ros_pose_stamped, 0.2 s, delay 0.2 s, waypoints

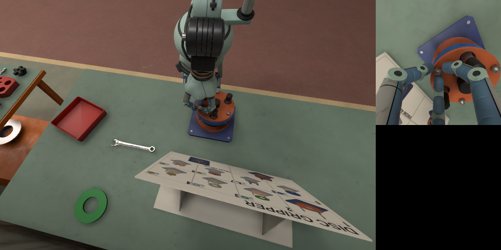R 480 -49 124, 1 0 -100, -26 97 0, 17, tips 0 -17 147, 15 7 146, -14 9 146. Base. Camera 817 -82 614, -48 -1 -88, 1 100 -2
pose: {position: {x: 0.4804, y: -0.0486, z: 0.1245}, orientation: {x: -0.130, y: 0.991, z: 0.000, w: 0.003}}
gripper: {position: 0.0174}
thumb: {thumb_x: 0.0000, thumb_y: -0.0174, thumb_z: 0.1467}
index: {index_x: 0.0152, index_y: 0.0067, index_z: 0.1462}
middle: {middle_x: -0.0136, middle_y: 0.0086, middle_z: 0.1458}
base: {forward: 0.0000, left: 0.0000, turn_left: 0.000}

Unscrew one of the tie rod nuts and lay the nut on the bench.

pose: {position: {x: 0.4809, y: -0.0477, z: 0.1232}, orientation: {x: 0.289, y: 0.957, z: 0.000, w: 0.002}}
gripper: {position: 0.0182}
thumb: {thumb_x: 0.0000, thumb_y: -0.0166, thumb_z: 0.1466}
index: {index_x: 0.0154, index_y: 0.0088, index_z: 0.1465}
middle: {middle_x: -0.0153, middle_y: 0.0087, middle_z: 0.1462}
base: {forward: 0.0000, left: 0.0004, turn_left: 0.000}
